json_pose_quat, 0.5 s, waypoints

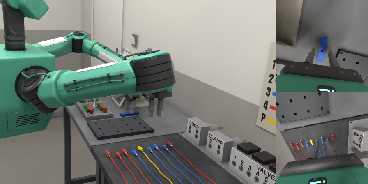R 492 -321 134, 0 0 -100, 98 -20 0, 26. L 591 -4 29, 0 0 -100, -11 -99 0, 46. Base. Camera -220 -1151 549, 57 77 -29, 81 -58 6
{"right": {"position": [0.492, -0.321, 0.134], "rotation": [0.000, -0.775, -0.632, 0.001], "gripper": 0.026}, "left": {"position": [0.591, -0.004, 0.029], "rotation": [0.001, -0.999, 0.053, 0.000], "gripper": 0.046}, "base": [0.000, 0.000, 0.000]}

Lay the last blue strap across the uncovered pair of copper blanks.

{"right": {"rotation": [0.001, -0.775, -0.632, 0.001]}, "left": {"position": [0.592, -0.007, 0.014], "rotation": [0.002, -0.999, 0.053, 0.000]}}
